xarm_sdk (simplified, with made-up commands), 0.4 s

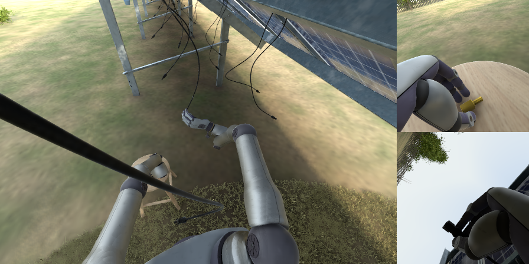R 736 -234 833, 94 26 21, -33 87 37, 10, tips 18 42 136, 24 69 138, 5 68 139, -13 62 134. L 664 93 470, 39 -7 -92, -34 -94 -7, 26, tips 17 -30 137, 24 -73 138, 6 -72 138, -11 -31 88. Camera 44 -30 1444, 63 -26 -73, -38 -93 0
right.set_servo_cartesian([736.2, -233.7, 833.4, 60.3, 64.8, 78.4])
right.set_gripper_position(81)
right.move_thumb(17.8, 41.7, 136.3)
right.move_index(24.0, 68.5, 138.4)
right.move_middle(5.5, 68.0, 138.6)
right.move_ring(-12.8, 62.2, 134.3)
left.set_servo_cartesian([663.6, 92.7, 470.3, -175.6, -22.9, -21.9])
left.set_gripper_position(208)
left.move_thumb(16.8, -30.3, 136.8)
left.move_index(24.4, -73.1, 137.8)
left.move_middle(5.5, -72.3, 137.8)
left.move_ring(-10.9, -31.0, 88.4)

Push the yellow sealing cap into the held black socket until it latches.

right.set_servo_cartesian([736.2, -233.6, 833.4, 60.3, 64.8, 78.4])
right.set_gripper_position(0)
right.move_thumb(20.8, 71.4, 123.0)
right.move_index(22.0, 47.7, 130.4)
right.move_middle(5.5, 56.2, 133.5)
right.move_ring(-12.8, 61.0, 134.0)
left.set_servo_cartesian([663.5, 92.6, 470.1, -175.6, -22.9, -21.9])
left.set_gripper_position(96)
left.move_thumb(16.9, -36.7, 136.8)
left.move_index(24.1, -64.6, 137.8)
left.move_middle(5.5, -63.8, 137.8)
left.move_ring(-10.9, -31.1, 88.6)
